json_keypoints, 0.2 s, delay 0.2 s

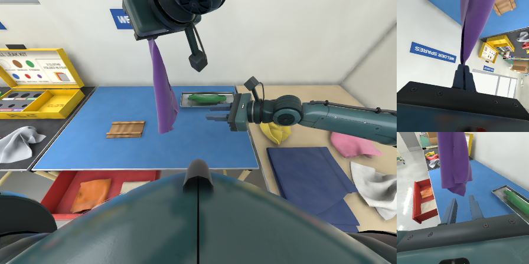R 429 -44 1030, 37 85 -37, 93 -33 16, 28. L 461 104 1242, 72 51 -47, -58 81 0, 2. Base. Head 0 52. Camera 105 0 1336, 62 0 -78, 0 -100 0
{"right": {"points": [385.0, -146.0, 1075.2, 407.0, -36.0, 1026.4, 451.7, -52.0, 1034.2]}, "left": {"points": [374.4, 42.8, 1297.5, 454.5, 113.3, 1241.6, 467.3, 95.5, 1241.6]}, "base": [0.0, 0.0, 0.000], "head": [-0.001, 0.902]}

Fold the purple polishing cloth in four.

{"right": {"points": [378.0, -126.1, 1075.4, 411.1, -19.7, 1024.8, 453.9, -39.3, 1034.5]}, "left": {"points": [395.5, 25.5, 1296.4, 458.6, 111.7, 1240.4, 475.6, 96.1, 1240.4]}, "base": [0.1, 0.0, 0.000]}
